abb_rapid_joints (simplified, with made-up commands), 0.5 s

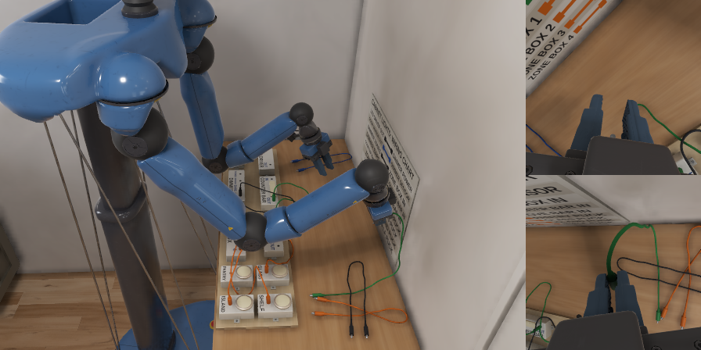R joints -10 32 96 21 -108 1, 623 -45 270, 24 39 -89, 36 -89 -29, 10. L joints 9 1 127 2 -103 -51, 485 268 194, 42 2 -91, -62 -73 -31, 25. Torso joints 788. Base. Camera 428 -948 1059, -10 80 -60, 99 13 1
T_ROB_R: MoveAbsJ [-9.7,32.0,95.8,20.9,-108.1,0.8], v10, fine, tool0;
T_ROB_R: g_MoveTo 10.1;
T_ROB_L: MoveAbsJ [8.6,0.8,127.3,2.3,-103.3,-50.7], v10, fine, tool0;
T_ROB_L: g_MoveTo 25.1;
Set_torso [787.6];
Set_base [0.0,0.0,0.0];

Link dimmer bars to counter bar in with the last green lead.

T_ROB_R: MoveAbsJ [-9.5,28.3,113.9,19.3,-106.0,0.3], v200, fine, tool0;
T_ROB_R: g_MoveTo 0.2;
Set_base [0.1,0.1,0.0];
